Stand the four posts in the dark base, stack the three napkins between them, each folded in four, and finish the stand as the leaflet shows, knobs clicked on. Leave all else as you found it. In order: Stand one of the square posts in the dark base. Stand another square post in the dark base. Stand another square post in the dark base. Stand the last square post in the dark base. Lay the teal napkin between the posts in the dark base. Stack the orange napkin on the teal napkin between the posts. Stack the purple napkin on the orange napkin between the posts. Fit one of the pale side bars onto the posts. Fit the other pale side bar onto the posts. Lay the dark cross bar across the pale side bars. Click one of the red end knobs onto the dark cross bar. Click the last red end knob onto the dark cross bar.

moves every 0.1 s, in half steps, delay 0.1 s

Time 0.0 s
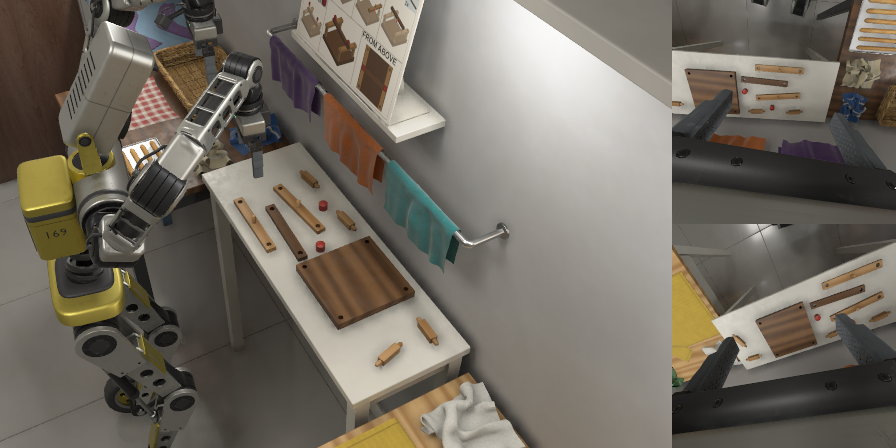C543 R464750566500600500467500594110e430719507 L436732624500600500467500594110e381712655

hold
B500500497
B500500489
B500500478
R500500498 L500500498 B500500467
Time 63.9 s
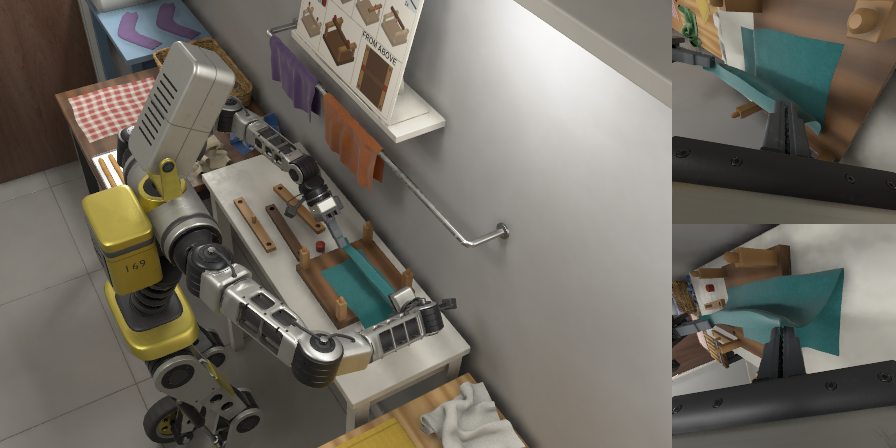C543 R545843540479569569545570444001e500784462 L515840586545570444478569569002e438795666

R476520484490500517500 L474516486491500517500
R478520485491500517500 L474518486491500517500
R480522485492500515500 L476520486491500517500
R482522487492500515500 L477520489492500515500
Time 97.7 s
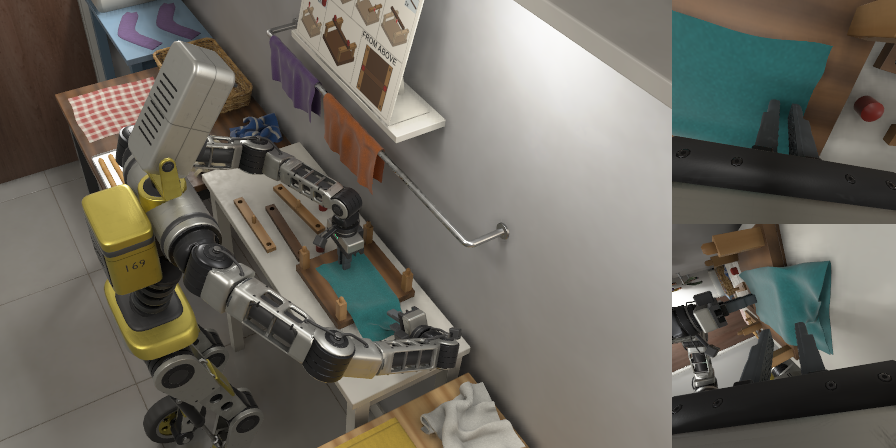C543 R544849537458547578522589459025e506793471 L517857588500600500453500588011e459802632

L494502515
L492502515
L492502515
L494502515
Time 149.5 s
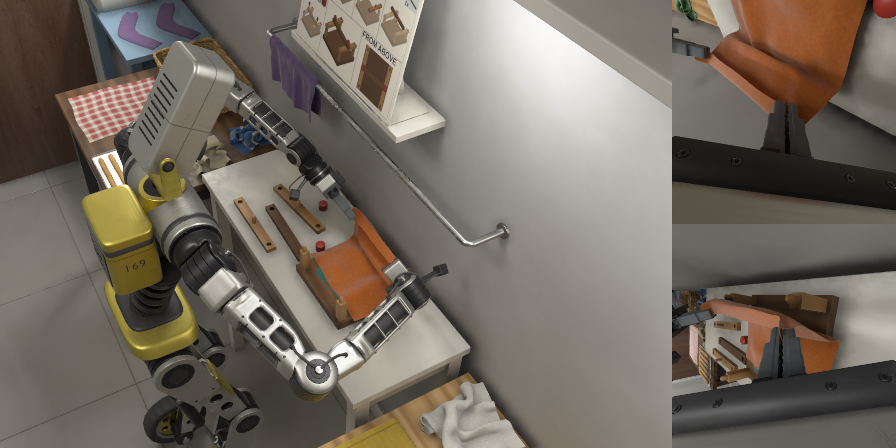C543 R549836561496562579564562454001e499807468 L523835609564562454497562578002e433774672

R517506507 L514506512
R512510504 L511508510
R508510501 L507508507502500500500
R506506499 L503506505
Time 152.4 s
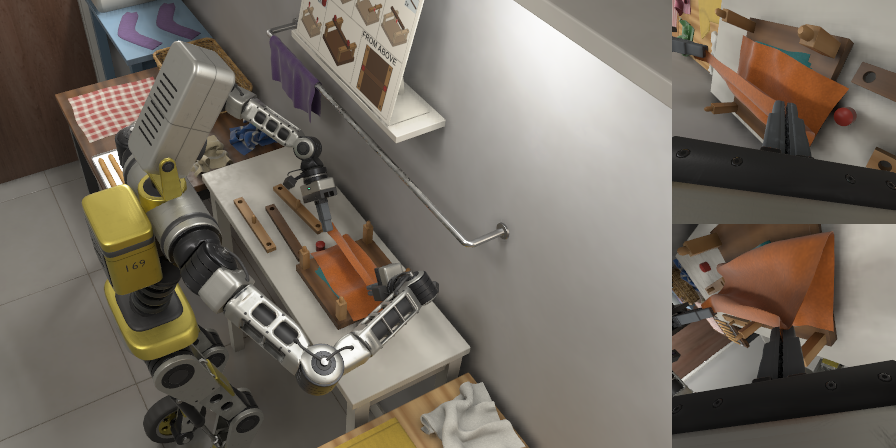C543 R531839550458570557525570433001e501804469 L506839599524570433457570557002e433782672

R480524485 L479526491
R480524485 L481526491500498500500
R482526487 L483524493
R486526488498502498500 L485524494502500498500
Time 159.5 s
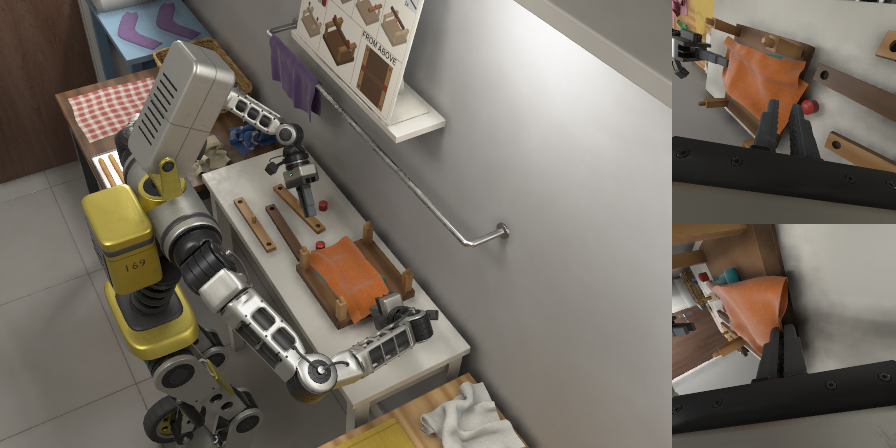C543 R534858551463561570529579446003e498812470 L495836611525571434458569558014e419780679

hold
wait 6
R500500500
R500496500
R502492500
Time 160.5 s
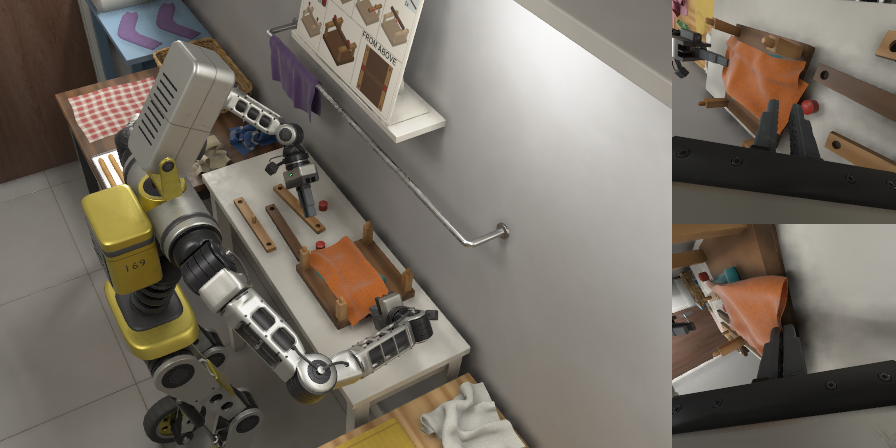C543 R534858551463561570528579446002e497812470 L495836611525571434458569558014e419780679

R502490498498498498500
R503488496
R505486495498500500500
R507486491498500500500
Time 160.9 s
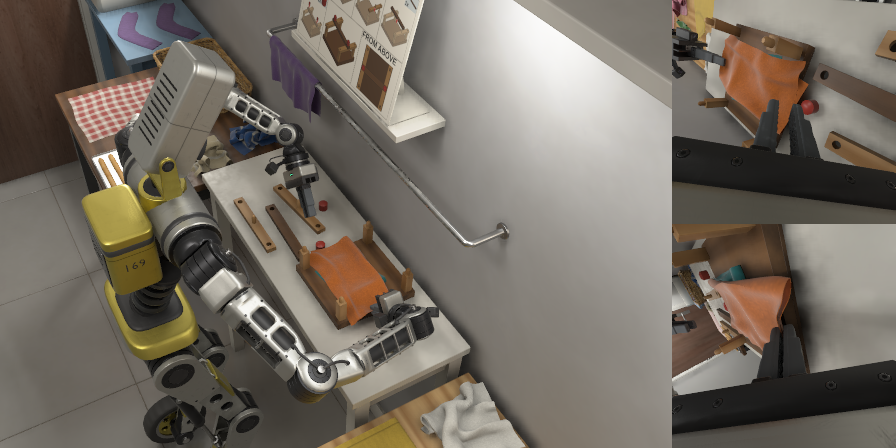C543 R534856550463562569530578445002e498811470 L495836611525571434458569558014e419780679

R508486487496500497500
R510486485
R510488485498500498500
R510492485498500500500
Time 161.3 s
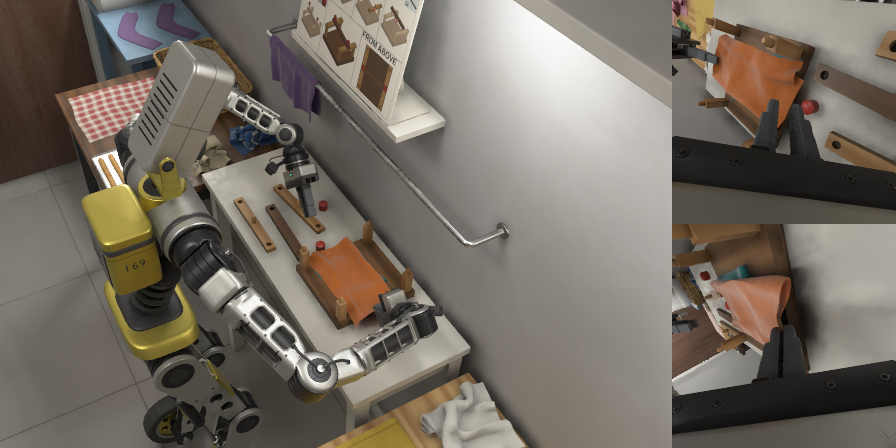C543 R536852547464564568531577444002e498809469 L495836611525571434458569558014e419780679

R510492483496500499500
R513494482496500497500
R513496482496500497500
R513496482
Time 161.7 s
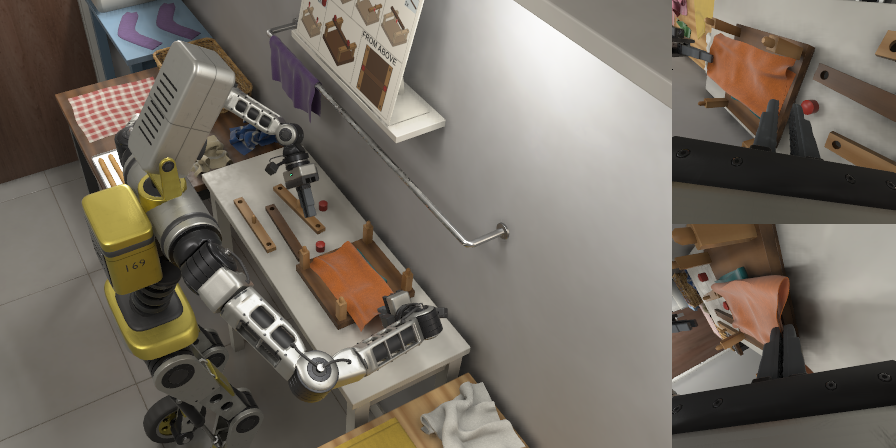C543 R539851544464566566531575442002e498807468 L495836611525571434458569558014e419780679

R511498481498500500500
R508500485
R505500491498500500500
R503500494
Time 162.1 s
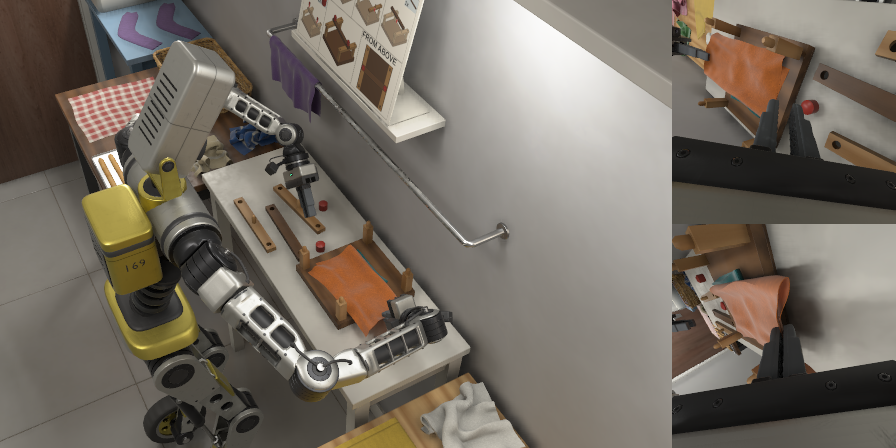C543 R541850540465567566531574441002e499806468 L495836610525571434458569558014e419780679

hold
R500500500
hold
L500500498500500500486
L506502489504500503500
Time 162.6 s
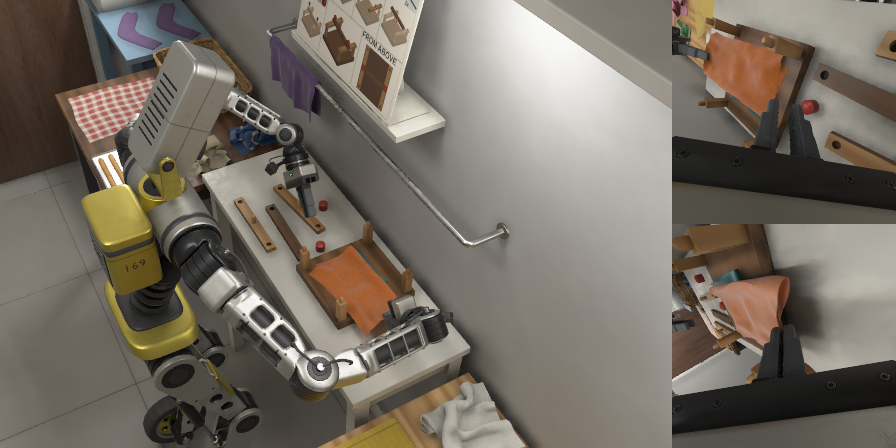C543 R541850540465567565532574441002e499806468 L495836611525571434458569558014e419780679

L511504479512502504500
L519504468518502505500
L522506459523500507500
L521510454527502508500
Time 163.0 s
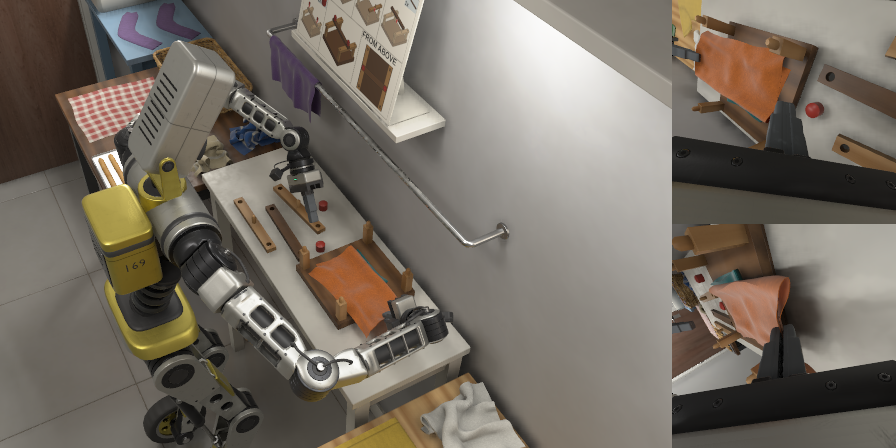C543 R541850540465567565532574441002e499806468 L498837605522577441456562565000e425776677

L519512452531502509500e575448442
L519514454531502509500e574448432
L516514456531502509500
L510514461531502509500
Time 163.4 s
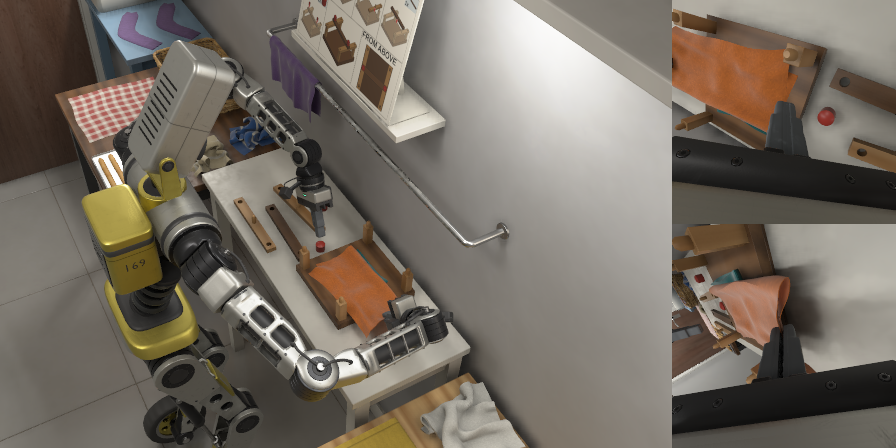C543 R541850540465567565532574441002e499806468 L502840595516590460454543578000e441766664

L505514464533502509500
L499516464531502511500
L493518463529502510500
L477522460527500512500
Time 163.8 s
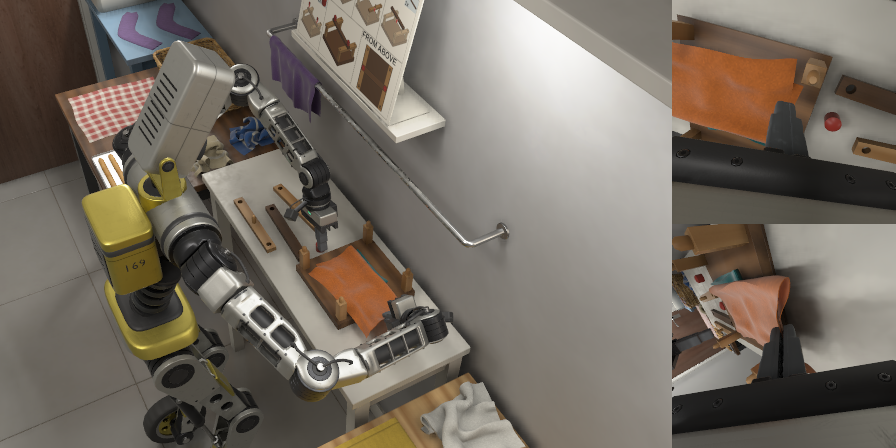C543 R541850540465567565532574441002e499806468 L502843587508598482453520586000e453760648

L466524459524500514500e531488424
L462524466519500511500
L465524477513500506500
L470522484
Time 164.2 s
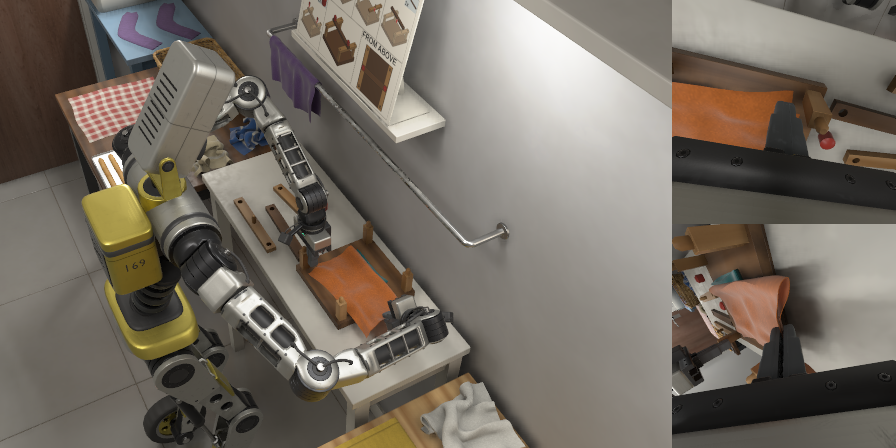C543 R541850540465567565532574441002e499806468 L496848579500600498452502588000e460757632

L475520488
L483520493
L491522495
L496520497
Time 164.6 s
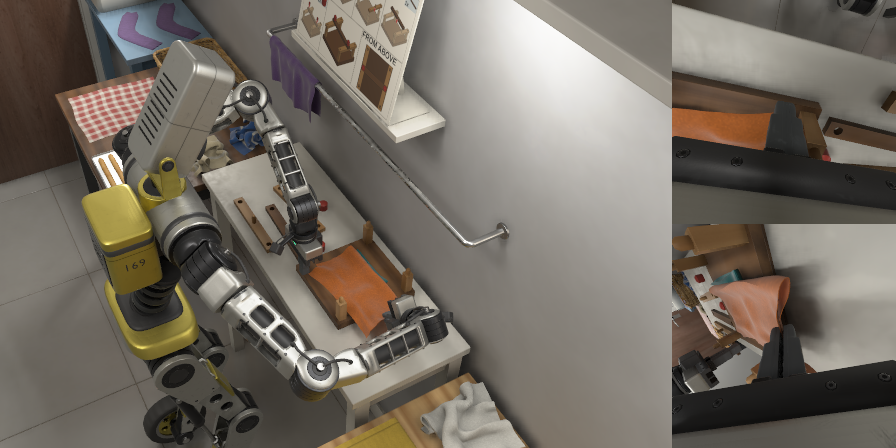C543 R541850540465567565532574441002e499806468 L491853577500600500452500588000e461758629

L498518500
L500514500
L500510500
Le501512504
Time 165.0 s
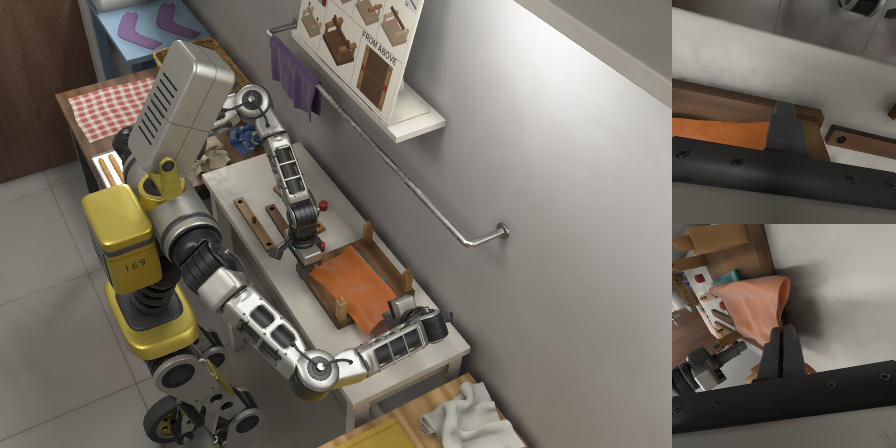C543 R541850540465567565532574441002e499806468 L491857577500600500452500588000e462761629

hold
hold
hold
hold
hold
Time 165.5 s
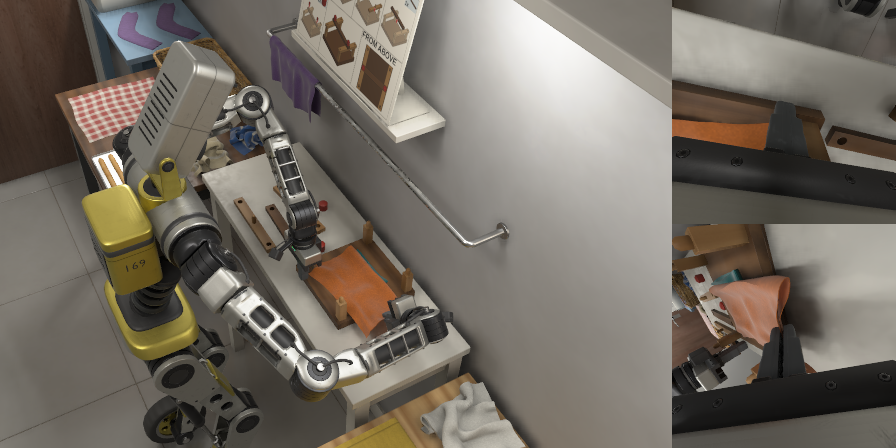C543 R541850540465567565532574441002e499806468 L490857577500600500452500588000e462762629

L502502500
L502504500500502500500
L500504500
L498504500
L498504500
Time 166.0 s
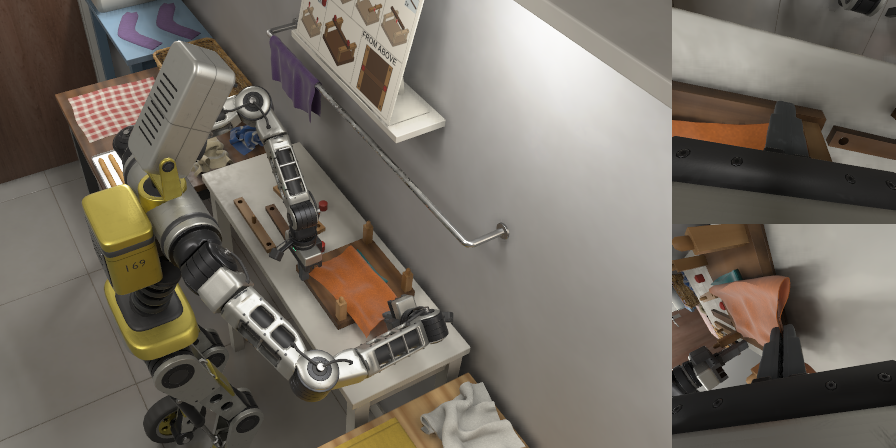C543 R541850540465567565532574441002e499806468 L491858577500600500453500588000e462762629

L500504500
L500504500
L500504500
L500506500
L500500500
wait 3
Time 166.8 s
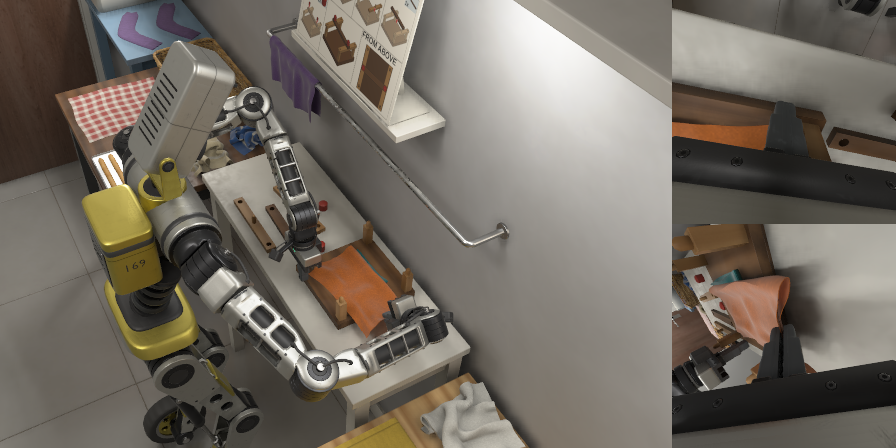C543 R541850540465567565532574441002e499806468 L490858577500600500453500588000e462763629

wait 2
L504500499
L508500499
L510500499
L508500501
L508500503
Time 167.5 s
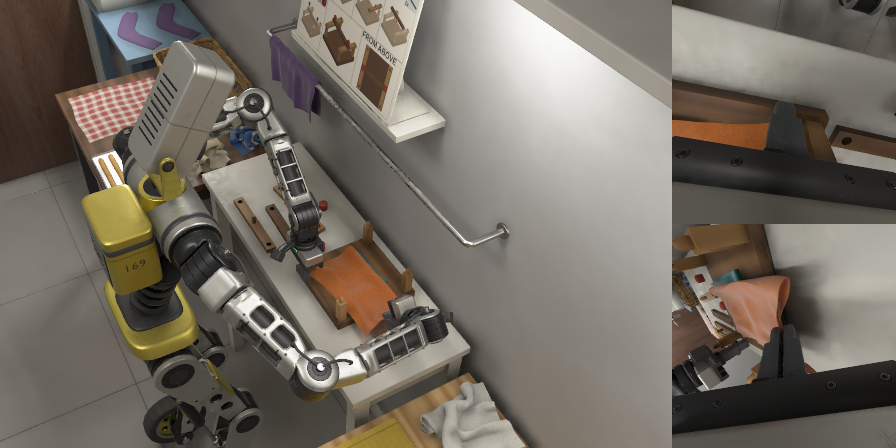C543 R541850540465567565532574441002e499806468 L492858577500600500453500588000e462763629

L507500505
L509500505
L509500505
L509500505
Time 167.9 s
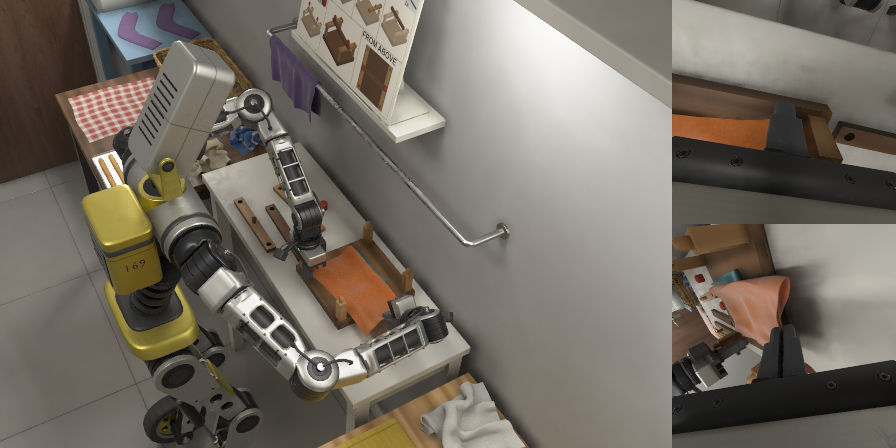C543 R541850540465567565532574441002e499806468 L494858577500600500453500588000e462764630

L507500505
L508500503
L508500503
L506500503
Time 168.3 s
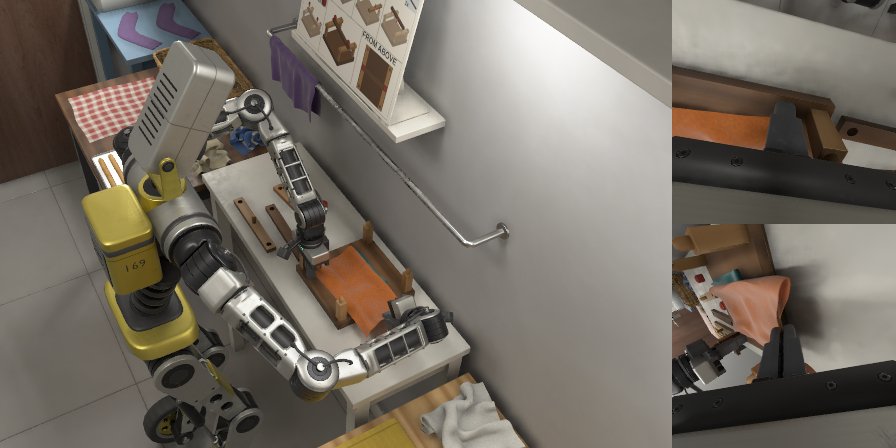C543 R541850540465567565532574441002e499806468 L495858578500600500453500588000e462765630

L504500503
hold
hold
L500500500
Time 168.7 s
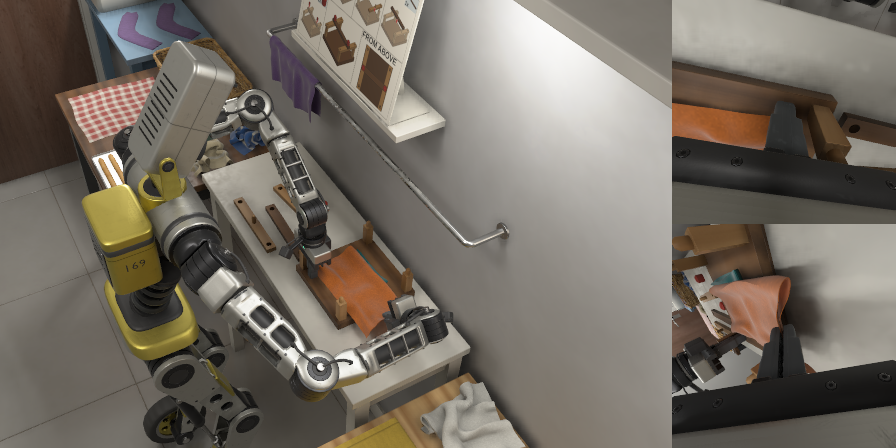C543 R541850540465567565532574441002e499806468 L496858579500600500453500588000e462765630

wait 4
L498500500500498500540
L496498497500498500540
L494494497500500500538
L494488497
L494478501
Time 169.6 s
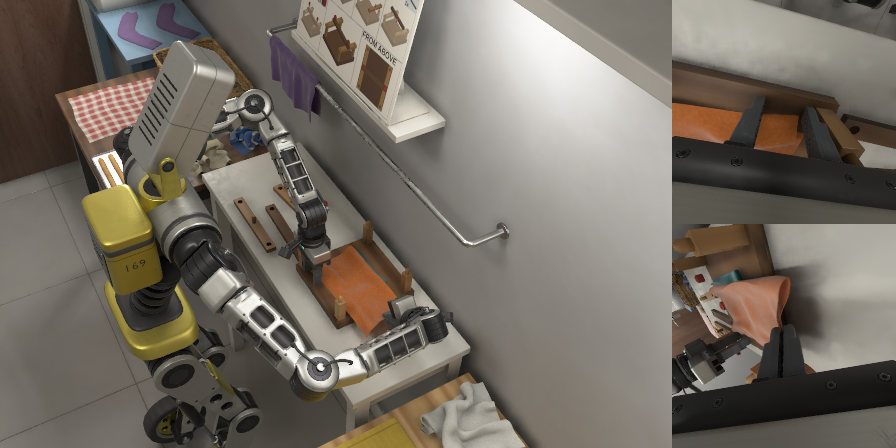C543 R541850540465567565532574441002e499806468 L496857578500600500453500588043e462765630

L498466502
L500450500
L500436500e487460504
L500432502
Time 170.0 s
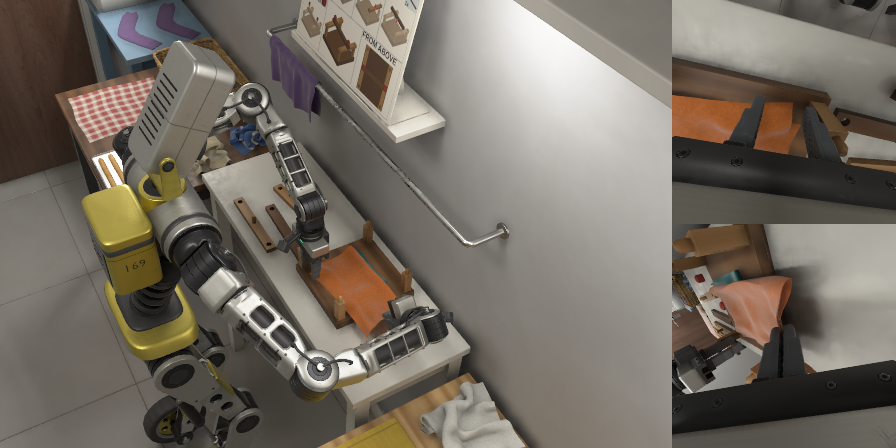C543 R541850540465567565532574441002e499806468 L495850578500600500453500588043e461761631

L500438500
L502452502497502493500
L503464507494502485500
L500472516491502480500
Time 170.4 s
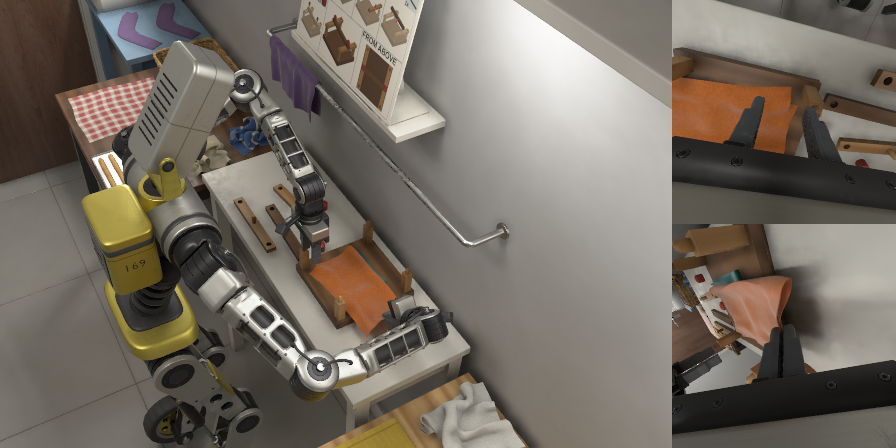C543 R541850540465567565532574441002e499806468 L495837579502600499453502588043e457753634

L496476530487504478500
L492478543487504476500e450472566
L486478555487504476500e439474570
L480478566487504476500e428484580
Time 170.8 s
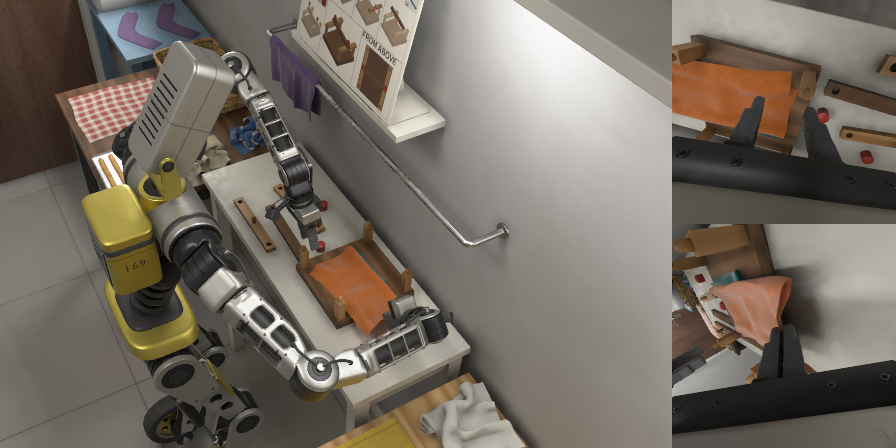C543 R541850540465567565532574441002e499806468 L495831585518598490457517588043e449747645

L477482575487504476500e417496587
L474484585487504476500e402506591
L471486591487504476500e388520589
L471490591489504478500e381532580
